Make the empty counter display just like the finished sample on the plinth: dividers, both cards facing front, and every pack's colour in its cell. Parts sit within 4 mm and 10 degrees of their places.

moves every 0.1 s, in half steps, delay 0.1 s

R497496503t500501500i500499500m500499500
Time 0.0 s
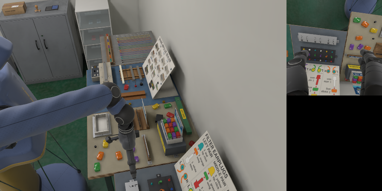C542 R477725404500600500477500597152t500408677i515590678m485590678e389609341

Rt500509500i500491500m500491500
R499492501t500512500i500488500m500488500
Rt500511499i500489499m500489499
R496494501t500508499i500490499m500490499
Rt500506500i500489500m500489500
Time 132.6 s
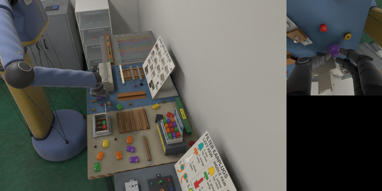C542 R414785576487579561404475512018t500479675i515524678m485514675e359652463

R580456487499514501500t500504499i500492498e522482507
R598464486500516500500t500503499i500493498m500503501e529484511
R607472484499516499500t500501500i500494498m500504501
R610480481499516499500i500495498
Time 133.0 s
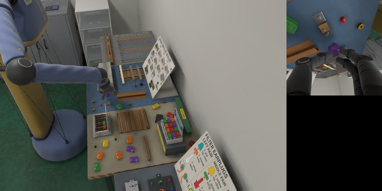C542 R432776573494579561406475522019t500478676i515524679m485516676e363649464

R610490478500516500500t500501500m500503501
R611498480499518499500i500496499
R611504480499518499500i500495499
R610510478499516499500t500503499m500499500e552512542
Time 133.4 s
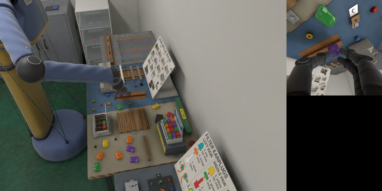C542 R457774568501579561409475534023t500477677i515524678m485520677e372650470

R604520478500516497500i500494499m500499500
R596528480500516497500
R576536485499514499500
R554534491499510499500t500502499i500496499m500501500
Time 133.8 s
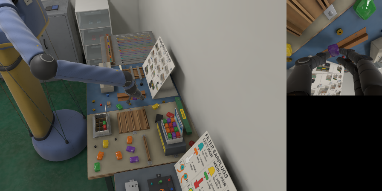C542 R481779563508578562414474544022t500477677i515523678m485519677e382654479

R533532494
R513524499t500501499i500497499m500502500
R501514501499502499500t500502499i500496499m500501500
R497506500t500504499m500499500
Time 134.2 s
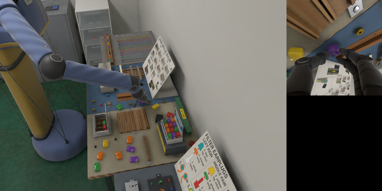C542 R490786561510578561416474547023t500476676i515523678m485520677e388659486

R497500503499502499500t500506498i500494498m500497499
Rt500507498i500493498
Rt500506499
R499498501t500505499
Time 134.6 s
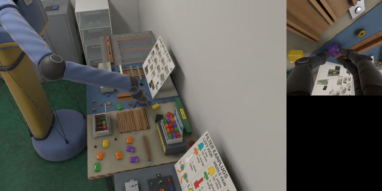C542 R490788561511579561416475548021t500477676i515523678m485518677e387660486

Rt500504499i500494498
Rt500502499i500497499
R499496501t500500499i500499500
Rt500499500i500501500m500502500
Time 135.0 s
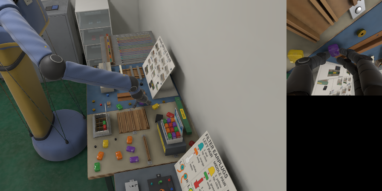C542 R490788561512579561416475548021t500477677i515524678m485518677e387660486

Rt500497500i500503500m500503500
Rt500496500i500504500m500505500
Rt500495500i500505500m500507501
Rt500496500i500503500m500507501
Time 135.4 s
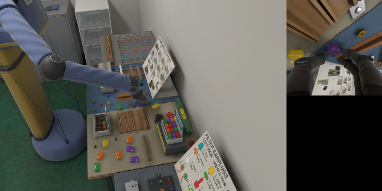C542 R490788561512579561416475548027t500474676i515526679m485521677e387660486

Rt500496500
Rm500503501
Rt500497501m500502501
Ri500499500
R497496503t500497501m500501500
R497494503
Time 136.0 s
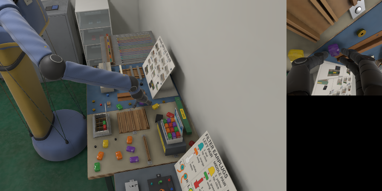C542 R490787561512579561416475548036t500470676i515529679m485528678e387660486

R499492501
R499488501499498499500t500499500
R499480501497496497500t500501500
R497472500490492495500t500502500
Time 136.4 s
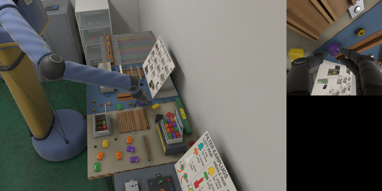C542 R490786561512579560416476548038t500468677i515528679m485529678e387659485

R496466498482484495500
R496466496472474493500
R496470493464466490500
R493478490458460490500
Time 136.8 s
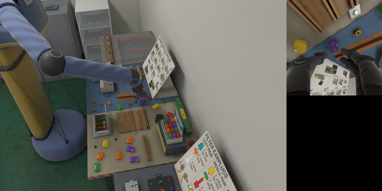C542 R490781560509586551409486540036t500470677i515528679m485529678e390651485

R491484487457456491500
R494490487461460495500e559452549
R495498488466466498500
R495500494475476499500
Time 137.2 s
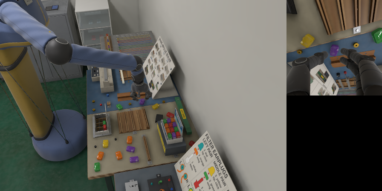C542 R488778557505596529401500516036t500470677i515528679m485529678e400640491

R496500498484486501500
R497500500493492501500
hold
R499496501497500500500
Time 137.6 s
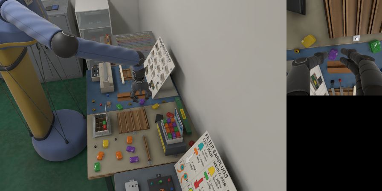C542 R488779555502599515400502500036t500470677i515528679m485529678e405636496

hold
hold
R497510506
R497522506500502500500
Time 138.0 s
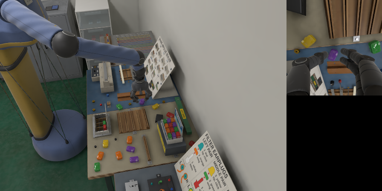C542 R488779554502599513400502500036t500470677i515528679m485529678e405636497

R496530504
R496532504
R496528504
R500516503
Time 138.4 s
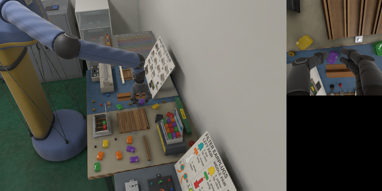C542 R487786555501599513400501500036t500470677i515528679m485529678e406641499

R499506501
hold
hold
R497496503
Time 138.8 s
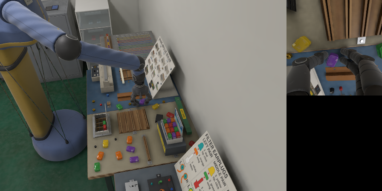C542 R488789555502599513400502501036t500470677i515528679m485529678e406642500

Rt500505500i500495500m500496500
Rt500506500i500494500m500495500
Rt500506500i500494500m500495500
Rt500501500i500498500m500499500
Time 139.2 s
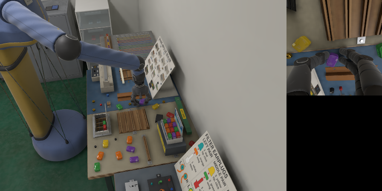C542 R488789555502599513400502501027t500474677i515524679m485525678e406642500

Rt500505498i500496498m500496499
R499494501t500508497i500494498m500494498
R497486500t500509497i500494498m500493498
R492470497t500507498m500492498
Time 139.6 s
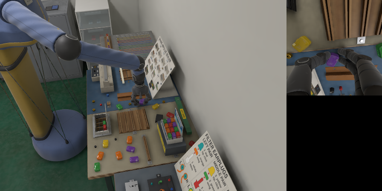C542 R488788555502599513400502501021t500478676i515519677m485524678e406642500

R485450489
R478426476t500504499m500493498
R467408467t500503499
R455402457i500501500m500494498e459442443
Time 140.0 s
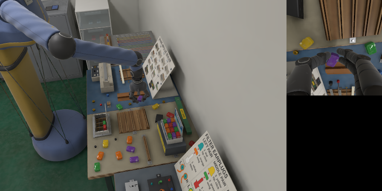C542 R484776551502599513400502501019t500478676i515516676m485525678e402636493

R448404452t500502500i500501501
R443412446503504503500m500495499
R439422445507506502500i500501501m500494499
R443436446518514499500m500495499
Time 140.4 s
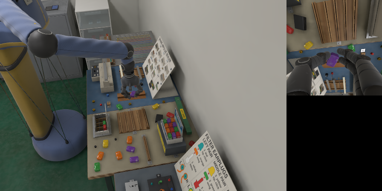C542 R473756540503599514400503503021t500477677i515517677m485524678e389624478

R448452452528522498500t500502499i500501500m500496499
R458470463538528500500m500497499
R466480472547534501500t500501499i500502500
R473486476550536501500t500501500
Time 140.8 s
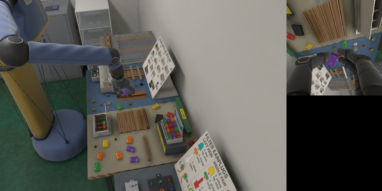C542 R464747532508595532402502517022t500477677i515518677m485524678e366622461

R474488478554536502500
R474490478555536507500t500504499i500499500m500495499e416522468
R471492475555534510500e426520475
R470492473555534515500
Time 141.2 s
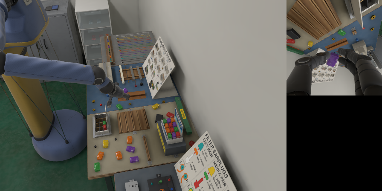C542 R458744527519574564412484544022t500477677i515519677m485524678e345627452

R466492472556536522500t500503499m500496499
R463494471554536529500t500502500
R460494471552538533500t500501500i500501500m500497499
R457496471546542539500e450514489
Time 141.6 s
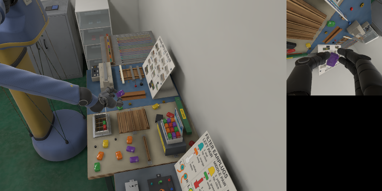C542 R451742521527550582432449553022t500477677i515518677m485524678e332631448

R453498472543544544500i500502500m500498499e447506489
R453498475542548546500e444502489
R454500477539552548500
R457502480538556547500m500497499
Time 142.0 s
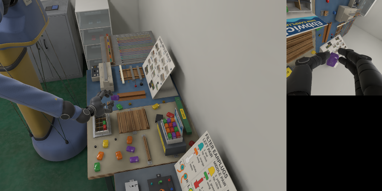C542 R442741515542535584473417548023t500476677i515520677m485524678e319632445

R460506483536556543500t500503499i500499500m500496499
R462506486535556538500
R465508489538558536500i500498500
R466510493541558530500i500499500
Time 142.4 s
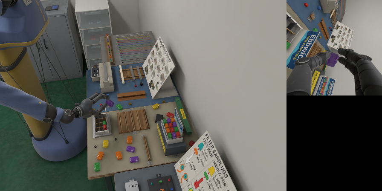C542 R435743511564532570520405525022t500477677i515519677m485524678e308628443

R469512496544556527500
R472514496547554525500t500502499m500497499
R473514497549554521500
R474516502550554516500i500501500
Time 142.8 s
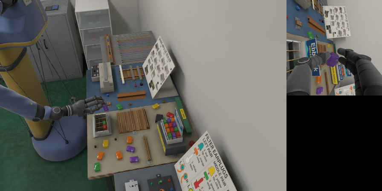C542 R430745509581527552540410486022t500477677i515519677m485524678e304627443

R476518503552552512500m500496499
R477524507553550508500t500503499i500499500
R477530510554548505500t500504499m500495499
R477544519547538504500e536586521
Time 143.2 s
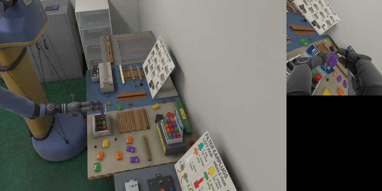C542 R425750508595521525532433433022t500477676i515519677m485524678e306636444

R477560529535528500500
R484564536520518498500t500503499m500496499
R487564539510510499500t500502499i500501500
R493546531t500501500
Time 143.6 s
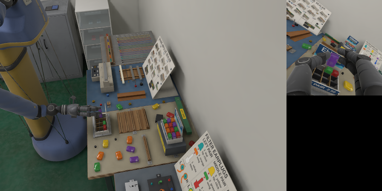C542 R421760512598518513520451415021t500477676i515518677m485524678e313654449

R495526521m500497499
R498508510t500502500m500496499
hold
Rm500497499
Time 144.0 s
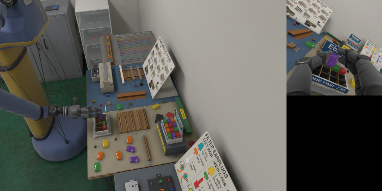C542 R421768516598517511518452414022t500476677i515519677m485524678e315663452

Rt500502499
Rt500501499i500501500
R504504504m500498499
R510510505497502500500t500502499m500497499
R513514505t500504499i500499500m500496499
R513516502t500506498i500497499m500494498
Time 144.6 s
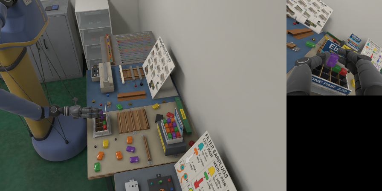C542 R422769517598517511518451414023t500476676i515520677m485524678e316664453

R508514500t500507498
R506510503t500505499
R506506503
R507504505t500503499m500494499
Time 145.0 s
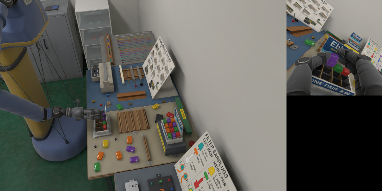C542 R425773517598517510518451415020t500478676i515517677m485524678e317667455

R504504507i500500501m500495499
R500502508t500502499i500501501
R497502503508500500500m500496499e507502502
R496502496518498499500t500501500i500502500
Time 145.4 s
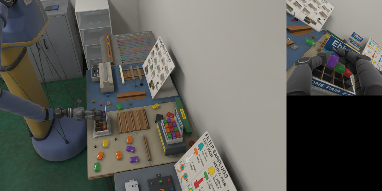C542 R426774518598517510518451415021t500477676i515517677m485524678e318669455

R496506490523498501500
R496508487523500501500
R498504491516500499500
R497500497507500499500
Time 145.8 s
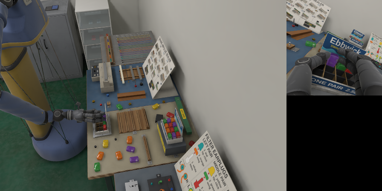C542 R425776516598516513518465408022t500476677i515519677m485524678e318669455

hold
hold
R498496504m500498499
Rt500501500m500499500
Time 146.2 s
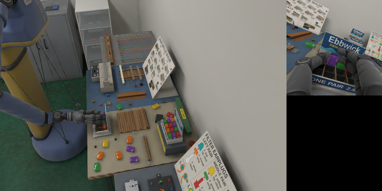C542 R425777515598515514518468407023t500476677i515519677m485524678e318670456

Rt500499500i500501500m500501500
R499496501t500497500i500503500m500503500
Rt500496500i500505500m500504500
Rt500494500i500507500m500505500
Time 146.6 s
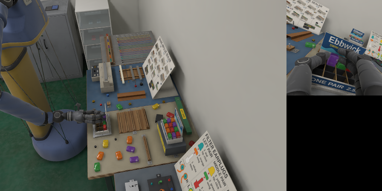C542 R425777515598515514518468407025t500475677i515520677m485525678e318670456

Rt500496500i500506501m500502500
hold
Ri500503501
hold
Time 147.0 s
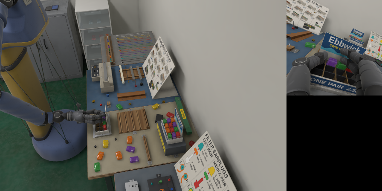C542 R425776515598515514518468407036t500470677i515527678m485529678e318670456

R497496503i500501500
R496494501
R494490500499500501500
R490482495494500503500
R488476487488498505500
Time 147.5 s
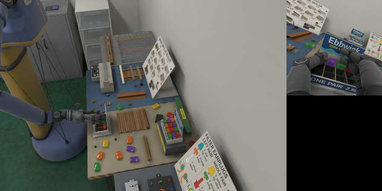C542 R425775515598516514518467407036t500470677i515528678m485529678e318669455

R486470475480496513500
R485468463469494520500
R487470450459492526500
R493476442455488533500
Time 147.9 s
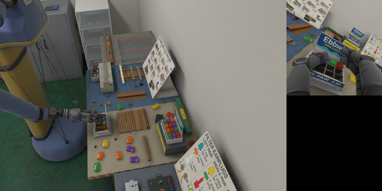C542 R422770508595530512526453415036t500470677i515528678m485529678e314655450

R496482436454484536500
R497486432454482539500
R499490431456480540500
R502494434460478542500
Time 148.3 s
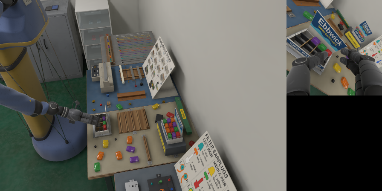C542 R421768494582557507549437440036t500470677i515529678m485529678e305632444

R504498434466476542500
R507500437468476542500
R508502438470474544500
R513506440474474546500
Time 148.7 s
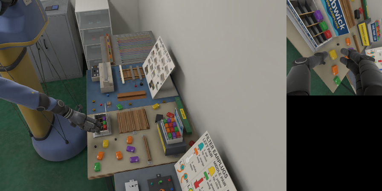C542 R422769479561579502576443468036t500470677i515529678m485529678e301621443

R517510441475474547500
R519514447478472547500
R525518453481474547500e596554516
R529522460485476546500
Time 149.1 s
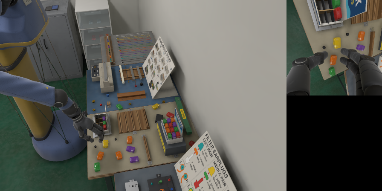C542 R424773465532595497594468495036t500470677i515529678m485529678e309626443

R531522466488478541500
R526520479492486529500
R516514491494492517500
R510506499495496510500
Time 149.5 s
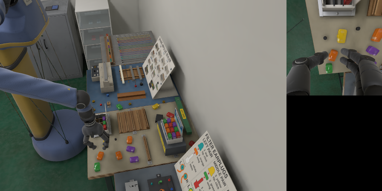C542 R429778458510599493599490509036t500470677i515529678m485529678e328635448

R504502502
hold
hold
hold
